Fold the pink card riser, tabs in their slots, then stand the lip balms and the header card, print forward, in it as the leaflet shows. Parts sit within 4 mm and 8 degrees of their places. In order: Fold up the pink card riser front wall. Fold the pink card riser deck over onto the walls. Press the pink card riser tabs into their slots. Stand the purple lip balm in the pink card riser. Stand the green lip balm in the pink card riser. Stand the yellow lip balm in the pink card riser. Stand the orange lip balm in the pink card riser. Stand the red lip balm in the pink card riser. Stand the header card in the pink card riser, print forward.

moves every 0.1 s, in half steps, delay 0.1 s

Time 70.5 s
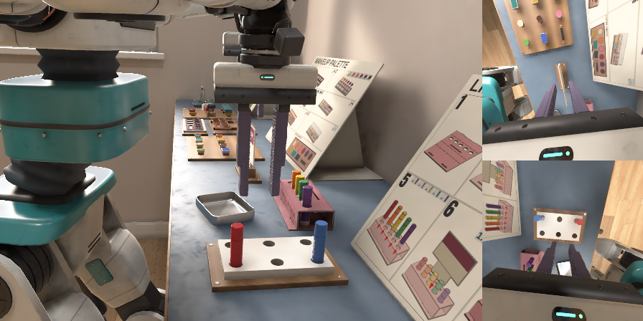C516 R506552382501600500400501491032e482488313 L505541473500600500599500510032e488474546

R461502417e410494440
R475502447
hold
hold
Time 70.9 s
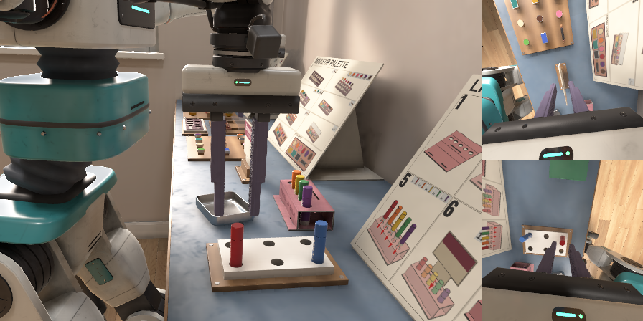C516 R500553368501600501400501491032e465487301 L505541472500600500599500510032e488474546

hold
R501518497
R502534495
R505542496
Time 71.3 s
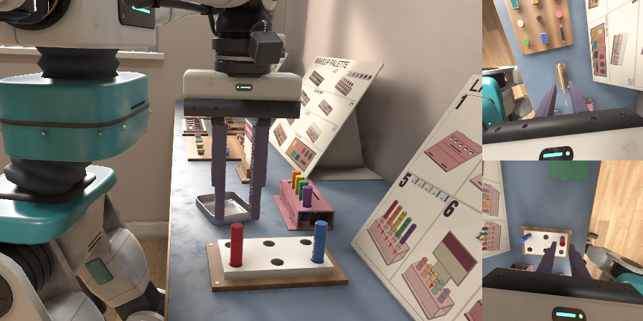C516 R500554368500600500400500490032e465488301 L505541473500600500599500510032e488474546

R503540496
R502524499
hold
R500500500
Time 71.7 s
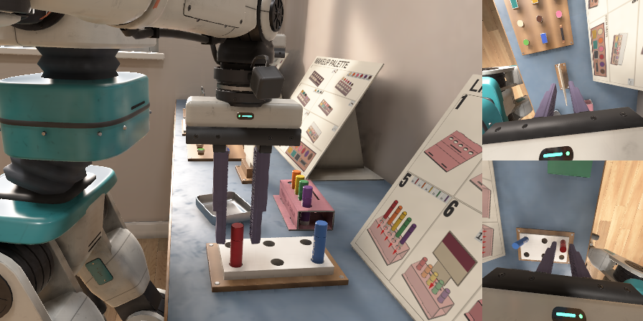C516 R500562367500600500400500491032e465490301 L505541473500600500599500510032e488474546

R500500500500500500468
hold
hold
hold
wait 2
